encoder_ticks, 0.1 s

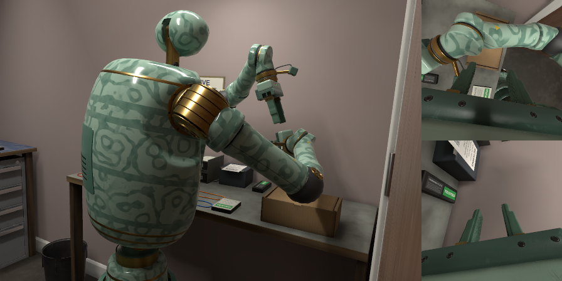R joints 64 16 -58 89 -106 45 36, 557 111 184, 21 93 -29, -11 32 94, 36. L joints 97 5 -57 104 128 -131 -91, 427 -68 318, 19 -34 -92, -79 -61 6, 56. Torso joints 274. Base. Camera -212 -918 410, 42 89 -16, 91 -42 5
2772,2234,1392,3056,839,2560,2453,36,3157,2107,1397,3228,3508,562,1018,56,274,0,0,2048

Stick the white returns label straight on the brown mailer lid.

2687,2177,1391,3036,807,2476,2516,36,3157,2108,1398,3229,3507,562,1018,56,274,0,0,2048
